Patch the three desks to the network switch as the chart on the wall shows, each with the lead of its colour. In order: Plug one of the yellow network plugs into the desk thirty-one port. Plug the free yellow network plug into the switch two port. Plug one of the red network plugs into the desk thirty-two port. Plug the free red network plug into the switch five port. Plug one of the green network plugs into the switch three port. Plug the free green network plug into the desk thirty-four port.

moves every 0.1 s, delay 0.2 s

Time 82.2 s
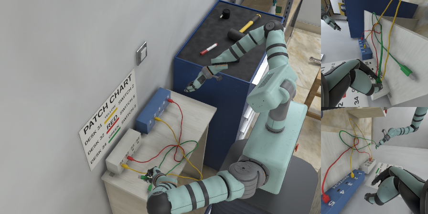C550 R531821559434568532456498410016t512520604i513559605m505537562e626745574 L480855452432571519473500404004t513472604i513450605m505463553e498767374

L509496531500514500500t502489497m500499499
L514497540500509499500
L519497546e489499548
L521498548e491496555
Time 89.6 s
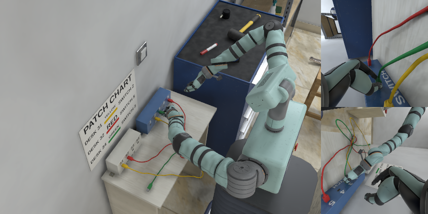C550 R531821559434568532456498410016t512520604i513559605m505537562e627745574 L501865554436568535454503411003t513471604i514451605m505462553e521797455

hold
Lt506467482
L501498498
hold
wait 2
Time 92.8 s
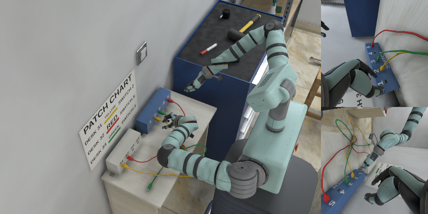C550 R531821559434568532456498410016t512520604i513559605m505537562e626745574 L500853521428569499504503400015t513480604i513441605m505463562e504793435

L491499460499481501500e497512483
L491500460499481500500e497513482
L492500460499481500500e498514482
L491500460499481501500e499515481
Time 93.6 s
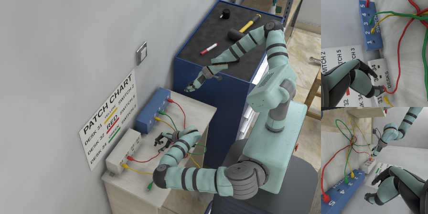C550 R531821559434568532456498410016t512520604i513559605m505537562e626744574 L493852485439569460557502418015t513480604i513441605m505463562e501804417

L491503461499482500500
L491506463499483500500
L492509467499484501500e507515483
L494510472499486501500e507512487
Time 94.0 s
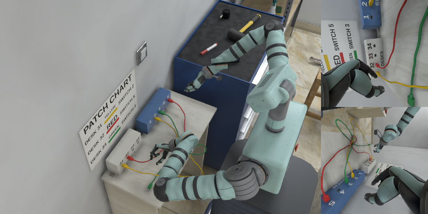C550 R531821559434568532456498410016t512520604i513559605m505537562e626745574 L489854468453569445577501436015t513480604i513441605m505463562e503812406

L496510477499489500500
L497508482499492500500
L497506487
L499503492500498500500
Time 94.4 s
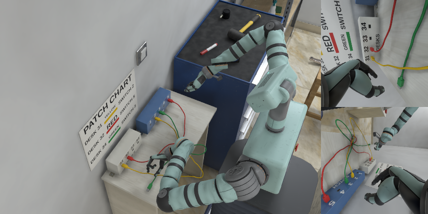C550 R531821559434568532456498410016t512520604i513559605m505537562e626745574 L486858456464568436587500451015t513480604i513441605m505463562e505817401

hold
L501499499
hold
hold
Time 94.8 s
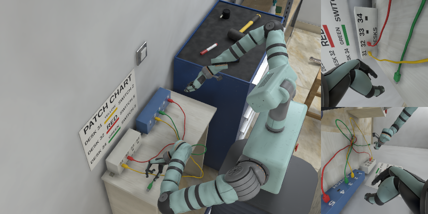C550 R531821559434568532456498410016t512520604i513559605m505537562e626745574 L486860453466568435589500454015t513480604i513441605m505463562e506817399

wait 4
L501509499
L500519498
L499522498
L500522498e499500506
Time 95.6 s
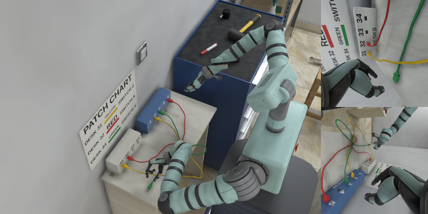C550 R531821559434568532456498410016t512520604i513559605m505537562e626745574 L486865453466567434589500454015t513480604i513441605m505463562e506817400

L500519498e499500506
L500515499e501501505
L501510499
L501506499
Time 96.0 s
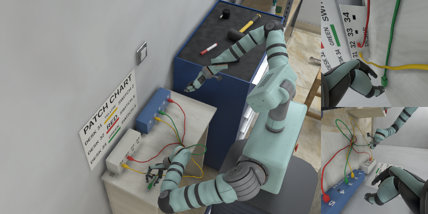C550 R531821559434568532456498410016t512520604i513559605m505537562e626745574 L485873453466567434589500454015t513480604i513441605m505463562e506818402

L501502499500500500500
hold
hold
hold
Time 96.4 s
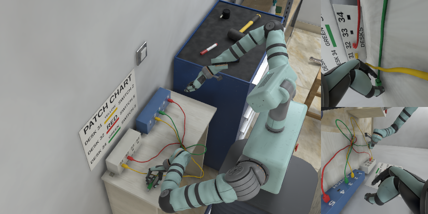C550 R531821559434568532456498410016t512520604i513559605m505537562e626745574 L485876453466567434589500454015t513480604i513441605m505463562e507818403

hold
L500499498
L499499498
hold
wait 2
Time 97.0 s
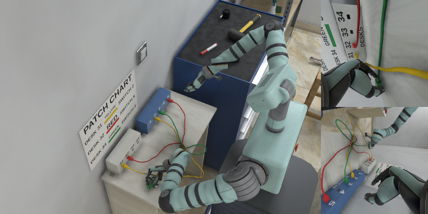C550 R531821559434568532456498410016t512520604i513559605m505537562e626745574 L485876453466567434589500454015t513480604i513441605m505463562e506818403

Lt500495500i500504500
hold
Lt500495500i500504500
Lt500496500i500504500
Lt500496500i500504500
Lt500496500i500505500
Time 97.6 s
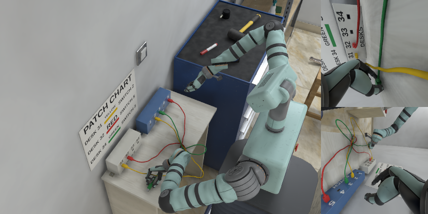C550 R531821559434568532456498410016t512520604i513559605m505537562e626745574 L485876453466567434589500454008t513475604i513445605m505463562e506818403

Lt500495500i500505500
Lt500496499i500505499
Lt501490497i502510497m500500498
Lt501486496i502514496m500500497
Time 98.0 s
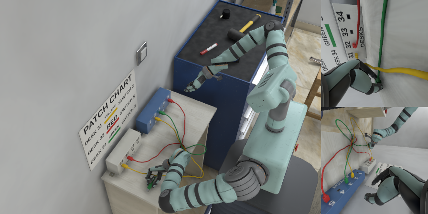C550 R531821559434568532456498410016t512520604i513559605m505537562e626745574 L485876453466567434589500454004t512472605i513448606m505463562e506818403

Li502513496
Lm500500497
Li502514495
Lm500500497
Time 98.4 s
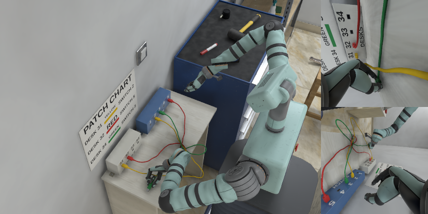C550 R531821559434568532456498410016t512520604i513559605m505537562e626745574 L485876453466567434589500454003t512472605i513449606m505463558e506818403

hold
L502495498501502500500
L504488497501505500500t501486495m500500498
L505485496500510500500
L503487496500514500500
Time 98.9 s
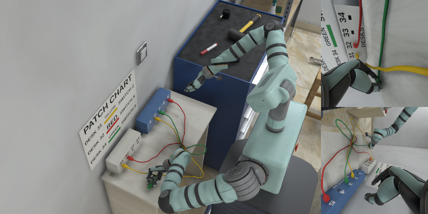C550 R531821559434568532456498410016t512520604i513559605m505537562e626745574 L486874453464568436587500451003t512472605i513449606m505463556e506817401

L502489497500517500500t502485495i503515495m500500498
L502491498500518499500e487475490
L501491498500518499500m500499498e488474490
L500491498500518499500e491476489
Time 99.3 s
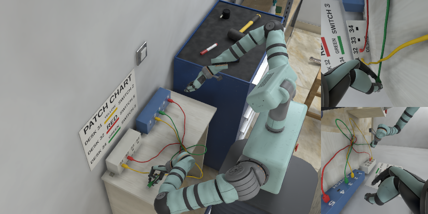C550 R531821559434568532456498410016t512520604i513559605m505537562e626745574 L486869452449568447572500431003t512471605i514449606m506463553e501808395

L500492498500518499500e492475489
L500492498500518499500
L500491499500518499500
L499491499501517499500
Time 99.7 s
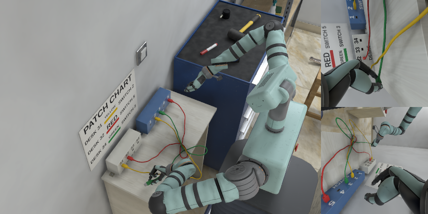C550 R531821559434568532456498410016t512520604i513559605m505537562e626745574 L486865453436569466547499411003t512471605i514449606m505462552e497797390

L498492499501517500500
L498493499500518500500e497474489
L498492498500518499500
L497492499500518499500
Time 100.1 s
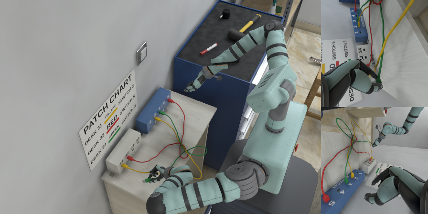C550 R531821559434568532456498410016t512520604i513559605m505537562e626745574 L485863453430569482524500403003t512471605i514449606m505462552e496787384

L497493499500518499500
L496493499501518499500
L496492500501518499500
L496492501500518499500e503484490
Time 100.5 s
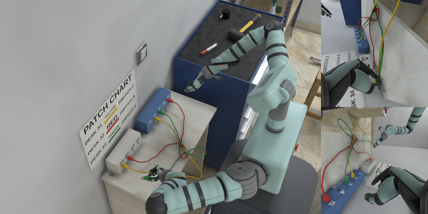C550 R531821559434568532456498410016t512520604i513559605m505537562e626745574 L483860454428569502496500400003t512471605i514449606m505462552e496778378

L496493501500518499500e503486492
L496493502501518499500e503489492
L496492505501518500500t503486495e503494492
L496491509501518500500e503500492
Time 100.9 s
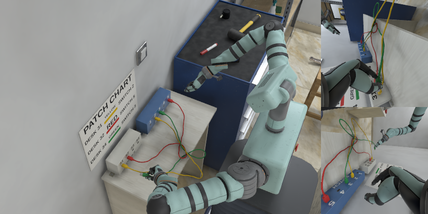C550 R531821559434568532456498410016t512520604i513559605m505537562e626744574 L482857455432570522469500405003t512471605i514449606m505462552e498772373

L498490519500514499500
L502491536
L507493548
L510496551
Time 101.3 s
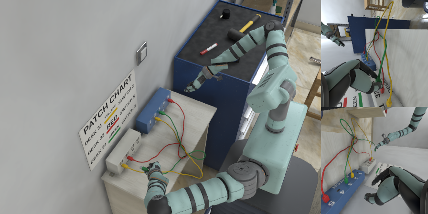C550 R531820558434568532456499410016t512520604i513559605m505537562e626745574 L481854465438570535451500413003t514471605i514449606m505462552e496771378

L511500551
L510503549e496503554
L506511541e500510547
L499520530
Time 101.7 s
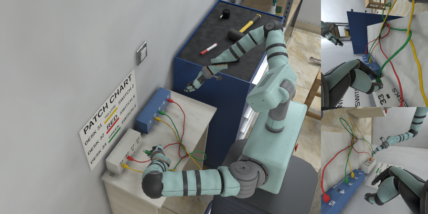C550 R531821559434568532456498410016t512520604i513559605m505537562e627745574 L485855488438571535451500413003t513471605i514449606m505462552e493771401

L493522519
L488519511
L487511507
L489504505
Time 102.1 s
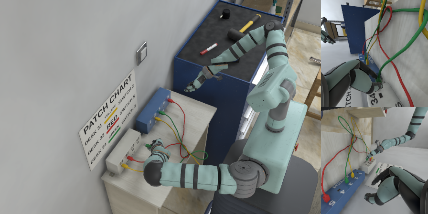C550 R531821559434568532456498410016t512520604i513559605m505537562e627745574 L481865499438570535451500413003t513471605i514449606m505462552e494780411

L493499503
L497498500
L500498499
hold
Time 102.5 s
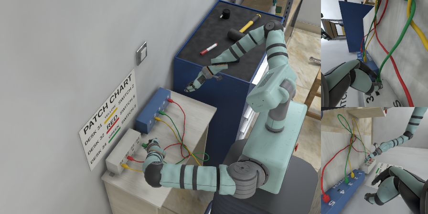C550 R531821559434568532456498410016t512520604i513559605m505537562e627745574 L479865501438570535451500413003t513471605i514449606m505462552e494783412

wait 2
L498498500502499501500
L497498502504497502500
L497498501
L497498501
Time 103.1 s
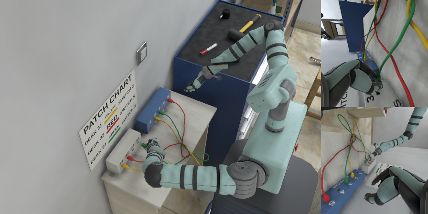C550 R531821559434568532456498410016t512520604i513559605m505537562e627745574 L478865501437569536453502412003t513471605i514449606m505462552e494784411

L497498501
L497498501
L497498501
L497499501
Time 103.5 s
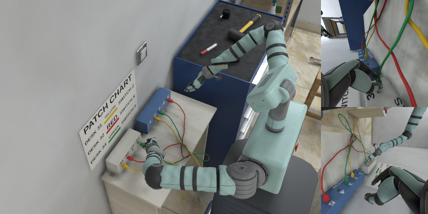C550 R531821559434568532456498410016t512520604i513559605m505537562e627745574 L476865502436568536453503412003t513471605i514449606m505462552e495785412

L497499500
L496498500
hold
L498499500
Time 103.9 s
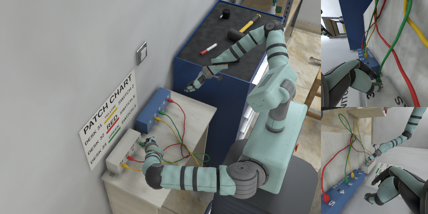C550 R532821559434568532456498410016t512520604i513559605m505537562e626745574 L475865503436568536453503412003t514471605i515449606m505462552e495786412

hold
L498499500
hold
hold
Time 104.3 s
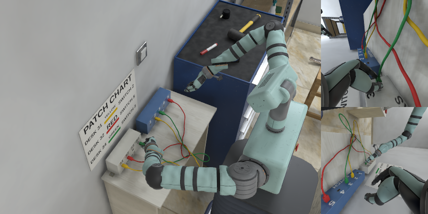C550 R532821559434568532456498410016t512520604i513559605m505537562e626745574 L475865503436568536453503412003t514471605i515449606m505462552e495786412

L498498500t503478491i503524489m500501501
Lt504467483i506534480
L497498500t505464480i507536477m500500501
L495498500
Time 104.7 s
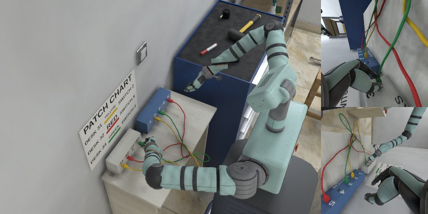C550 R531821559434568532456498410016t512520604i513559605m505537562e626745574 L475865503436568536453503412002t514471605i514450606m506462553e495786412

L493498500m500499500
L492498500t504465480
L491499501
L489499502
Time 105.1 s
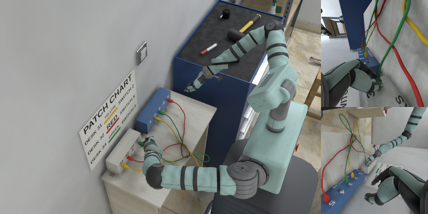C550 R532820559434568532456498410016t512520604i513559605m505537562e626745574 L474865503437568536453503412002t515470605i513450606m506462553e495786412

L488498502
L488498502
L489499502
hold
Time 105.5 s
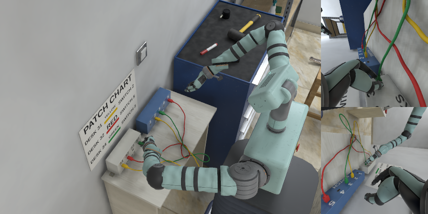C550 R532820559434568532456498410016t512520604i513559605m505537562e626745574 L473865504437569536452503412002t517470604i514449606m506462553e495787413

hold
L493499501
L497499500
L499499500501499501500
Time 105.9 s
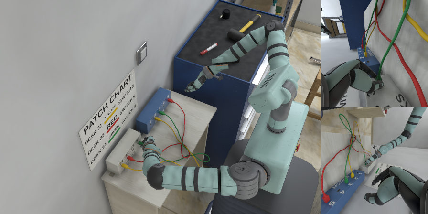C550 R532820559434568532456498410016t512520604i513559605m505537562e626745574 L473865504437569536452502412002t518470604i514449606m506462553e495787413

L500499499
L500498499
hold
hold
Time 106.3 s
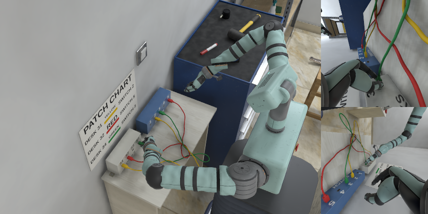C550 R531821559434568532456498410016t512520604i513559605m505537562e626745574 L474865504436568536453502412002t516470604i513449606m506462553e495786413

hold
hold
L499498499
L499498498
hold
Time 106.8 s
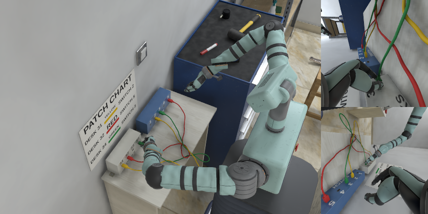C550 R531821559434568532456498410016t512520604i513559605m505537562e626745574 L474865504436568536453502412002t516470604i513449606m506462553e495786412

L498498499
L497498499
L496498499
L495498499
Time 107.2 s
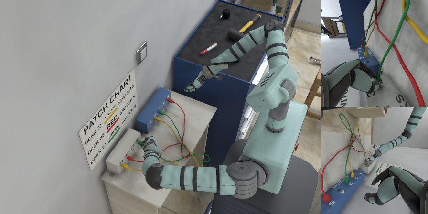C550 R532821559434568532456498410016t512520604i513559605m505537562e626745574 L474865504436568536453503412002t516470604i513449606m506462553e495786412

L493498500
L492498500
L491499500
L490499501
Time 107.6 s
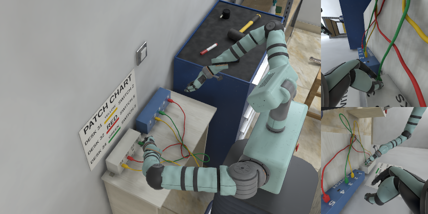C550 R532820559434568532456498410016t512520604i513559605m505537562e626745574 L473864504437568536453503412002t517470604i513449606m506462553e495787412

L490499501
L490499501
hold
hold
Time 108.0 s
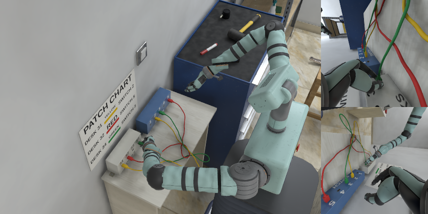C550 R532820559434568532456498410016t512520604i513559605m505537562e626745574 L473864504437569536452503412001t518469604i513449606m506462553e495787412

L493499500
L496499500
L499499499e500497503
L501498499
hold
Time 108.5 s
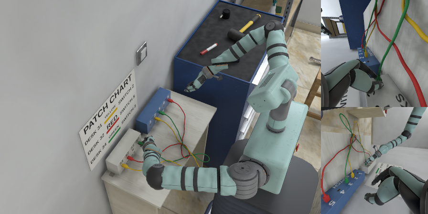C550 R531821559434568532456498410016t512520604i513559605m505537562e626745574 L473865504436568536453503412002t517470604i513449606m506462553e495786413

hold
hold
hold
hold
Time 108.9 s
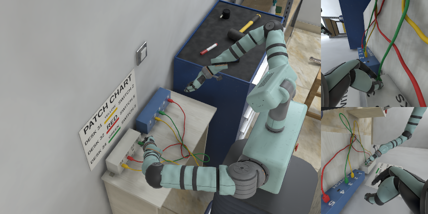C550 R531821559434568532456498410016t512520604i513559605m505537562e626745574 L474865504436568536453503412002t516470604i513449606m506462553e495785413

L499499497
L498499496
hold
L498498498
L497498498
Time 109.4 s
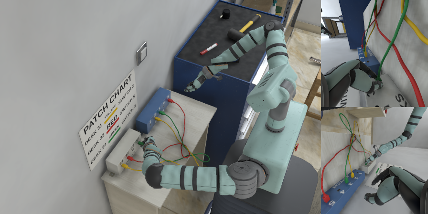C550 R532821559434568532456498410016t512520604i513559605m505537562e627745574 L473865503436568536453503412002t516469604i513449606m506462553e495786412

L496498498
L495498498
L493499499
L492499499
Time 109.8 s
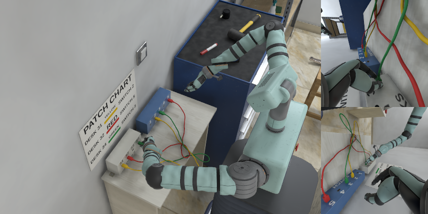C550 R532821559434568532456498410016t512520604i513559605m505537562e626745574 L473865503437568536453503412002t516469604i513449606m506462553e495786412

L491498500
L490499500
L490499500
hold
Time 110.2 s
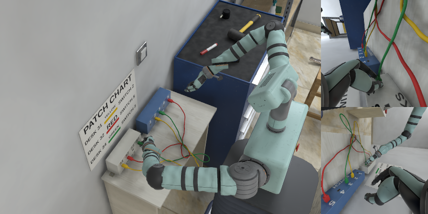C550 R532820559434568532456498410016t512520604i513559605m505537562e626744574 L472865504437568536452503412002t517469604i513449606m506462553e495787412

hold
hold
L495499499
L499499498
L501499497
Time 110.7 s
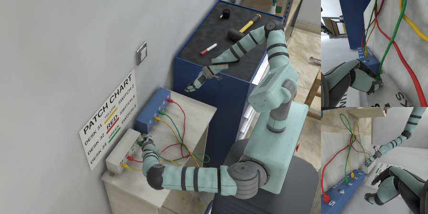C550 R532820559434568532456498410016t512520604i513559605m505537562e626744574 L472864504437568537452503412002t517469604i513449606m506462553e495787412

L503499497
hold
L502498498
hold
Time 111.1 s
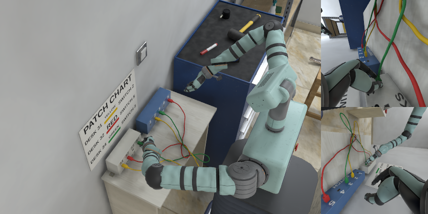C550 R531821559434568532456498410016t512520604i513559605m505537562e626745574 L473865503436568536453503412002t515469604i513449606m506462553e495786412

hold
Lt502472486i506529485
Lt501490497i502511497
Lt500501500i500499500
L502498498t500501500i500499500
Lt501501499i500499499
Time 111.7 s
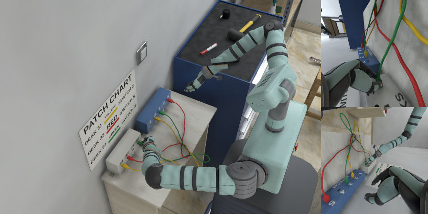C550 R531821559434568532456498410016t512520604i513559605m505537562e627745574 L473865503436568536453503412003t515470605i513448606m506462553e495786412

Lt501502499i500499499
Lt500505499i500496499m500500501
Lt499511500i500490499m500500502
Lt498514501i500488500m500501503
